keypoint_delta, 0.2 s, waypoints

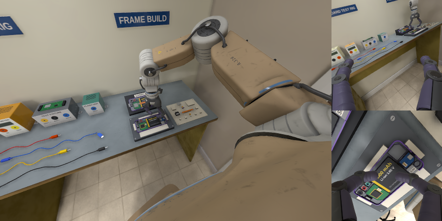R -63 466 415, -1 100 1, 86 1 -51, 29, tips 0 -23 131, 0 22 131. L -474 352 -253, 12 7 99, 96 25 -14, 126, tips 0 75 146, 0 -74 147. Base. Head -37 45. Camera 1332, 0 71 70, 100 0 0

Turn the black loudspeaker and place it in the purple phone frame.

R528500510500499490498499507t500500500i500500500 L500500500500501500500500500 B500500500 E501500
